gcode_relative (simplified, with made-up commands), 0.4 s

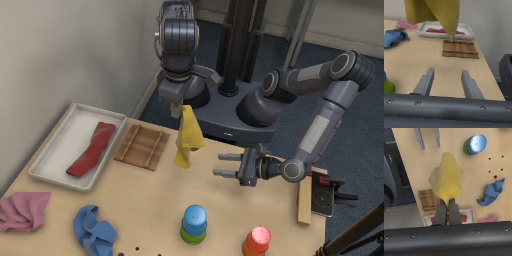R 496 -59 360, 1 0 -100, 100 -5 1, 3. L 449 73 120, 0 -94 -35, -100 0 0, 50. Base. Camera 1049 124 988, -63 -16 -76, -31 95 6

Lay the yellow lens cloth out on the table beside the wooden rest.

T1 G91 G1 X0.0 Y0.0 Z0.0 A0.0 B0.0 C0.0 S3.4
T2 G91 G1 X1.2 Y-4.8 Z-1.3 A-1.9 B-0.1 C0.0 S50.0
